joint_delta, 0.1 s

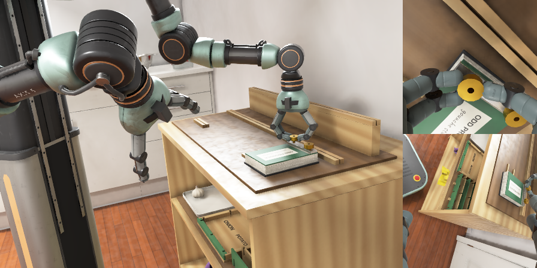R joints -16 9 119 55 -102 -57, 299 -101 210, -11 71 -70, 35 69 64, 126, tips 0 -75 146, 12 74 147, -12 74 147. L joints 6 19 77 19 -84 164, 443 376 53, 0 0 -100, 98 -20 0, 16, tips 0 20 129, 12 -15 131, -12 -13 130. Torso joints 899. Base. Camera 594 -640 390, -38 88 -28, 93 36 -10

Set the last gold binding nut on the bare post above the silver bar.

L500499495499505499485t500496498i500505498m500502499 B500500500
